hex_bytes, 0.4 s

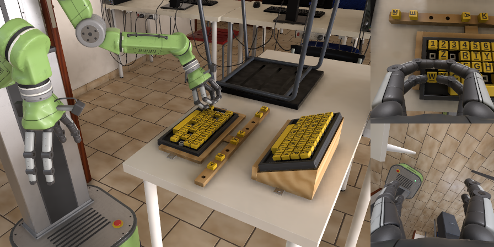R -298 443 621, 2 100 1, -11 1 -99, 126, tips 18 -74 147, 18 74 147, -18 74 147, -18 -74 147. L 85 606 1144, 48 82 -30, -53 0 -85, 0, tips 18 8 127, 18 -3 126, -18 -16 131, -18 16 131. Base. Camera 653, -2 51 86, 100 4 0

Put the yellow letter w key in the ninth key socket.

8008008008008008000008008008008008008008008008008008008007F27FF810800800800DCD8008AA84680070486980071686E8008F2875800800800
